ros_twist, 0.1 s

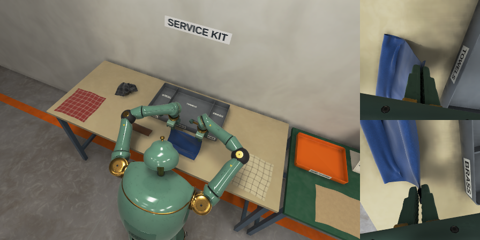R 542 -103 127, 3 -1 -100, 100 -5 3, 7. L 551 98 133, 4 1 -100, 100 -3 4, 2. Base. Camera -241 -193 1287, 59 18 -78, 37 -93 7

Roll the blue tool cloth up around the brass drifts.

right_twist: {linear: {x: -0.129, y: 0.007, z: 0.052}, angular: {x: 0.00, y: 0.00, z: 0.00}}
right_gripper: {position: 0.007}
left_twist: {linear: {x: -0.137, y: 0.007, z: 0.053}, angular: {x: -0.07, y: -0.06, z: -0.01}}
left_gripper: {position: 0.005}
cmd_vel: {linear: {x: 0.000, y: 0.000}, angular: {z: 0.00}}
